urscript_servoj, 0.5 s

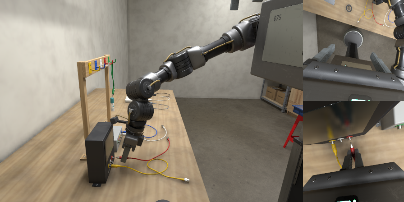R joints 66 1 -89 49 -59 -31 131, 642 -58 40, 31 -1 -95, -4 -100 0, 9. L joints 156 14 -101 120 -55 57 -152, 310 66 578, 0 0 -100, 0 -100 0, 110. Torso joints 852. Base. Camera 559 595 479, -3 -95 -30, -100 3 1
servoj([1.1460, 0.0180, -1.5550, 0.8507, -1.0360, -0.5427, 2.2904]) # right
rq_move(233) # right
servoj([2.7193, 0.2526, -1.7598, 2.0932, -0.9572, 0.9951, -2.6481]) # left
rq_move(0) # left
set_torso([0.852])
set_base([0.000, 0.000, 0.0000])

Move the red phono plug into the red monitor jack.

servoj([1.1569, -0.0430, -1.5624, 0.6760, -0.9891, -0.4714, 2.1883]) # right
rq_move(254) # right
servoj([2.7185, 0.2519, -1.7622, 2.0912, -0.9579, 0.9948, -2.6514]) # left
set_base([0.000, 0.000, -0.0001])
